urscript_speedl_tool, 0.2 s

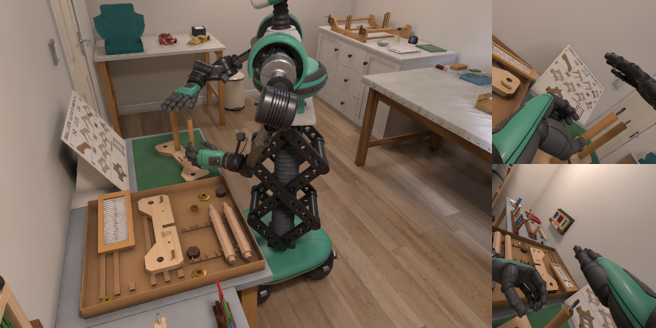R -213 522 1102, -17 88 -44, -31 -47 -83, 29, tips 56 104 74, 27 143 97, 5 153 102, -18 145 98, -39 121 88. L -177 608 1077, -49 2 87, 87 5 49, 30, tips 15 -24 125, 21 -70 126, 3 -69 125, -13 -69 122, -27 -72 110. Base. Camera 750, 0 54 84, 100 0 0

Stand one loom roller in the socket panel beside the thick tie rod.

speedl(in_tool([-0.001, -0.003, -0.003, 0.00, 0.00, 0.00]), a=5) # right
rq_move(177) # right
set_thumb([0.000, 0.000, 0.000]) # right
set_index([0.000, 0.000, 0.000]) # right
set_middle([0.000, 0.000, 0.000]) # right
set_ring([0.000, 0.000, 0.000]) # right
set_little([0.000, 0.000, 0.000]) # right
speedl(in_tool([0.002, 0.000, -0.005, 0.00, 0.00, 0.00]), a=5) # left
rq_move(173) # left
set_thumb([0.000, 0.000, 0.000]) # left
set_index([0.000, 0.000, 0.000]) # left
set_middle([0.000, 0.000, 0.000]) # left
set_ring([0.000, 0.000, 0.000]) # left
set_little([0.000, 0.000, 0.000]) # left
set_base([0.000, 0.000, 0.00])
